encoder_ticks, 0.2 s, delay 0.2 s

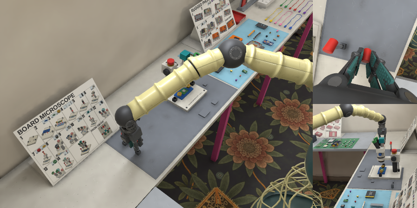R joints 107 -1 41 55 -48 -74 157, 927 26 84, -8 -15 -98, -88 48 0, 19. Torso joints 577. Camera 677 794 1204, 13 -67 -73, -98 -20 0
3268,2036,2515,2671,1506,1201,3835,19,577

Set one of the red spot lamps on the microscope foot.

3298,2041,2514,2684,1520,1187,3831,11,577
